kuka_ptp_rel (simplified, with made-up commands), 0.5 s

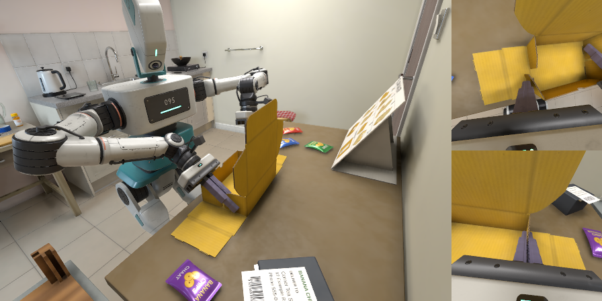R joints 100 42 -114 128 -153 70 99, 543 -130 27, 81 10 -58, 11 -99 -1, 3. L joints 97 50 -88 120 -88 75 78, 432 120 46, 20 -27 -94, 9 -95 30, 0. Torso joints 215. Camera 849 -502 451, -59 67 -45, 78 63 -7

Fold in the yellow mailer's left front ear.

R: GRIP(0.0)
L: PTP_REL {A1 -0.04, A2 -12.12, A3 0.04, A4 -2.79, A5 -2.99, A6 0.12, A7 9.68}
